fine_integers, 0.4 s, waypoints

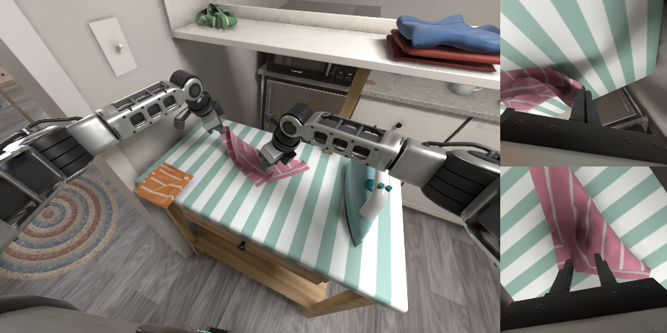R 522 9 910, 19 23 -96, 76 -66 0, 39. L 620 188 955, 39 -21 -90, 84 49 25, 2. Base. Head 9 49. Camera 117 12 1354, 65 10 -75, 15 -99 0
52185,886,91023,-27174,-12385,-4088,3942,61979,18825,95470,13915,22920,256,173,0,0,0,1507,8488

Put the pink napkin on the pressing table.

52153,889,91261,-27175,-12378,-4060,3942,61980,18817,95463,13903,22928,251,0,1,0,3,1506,8485
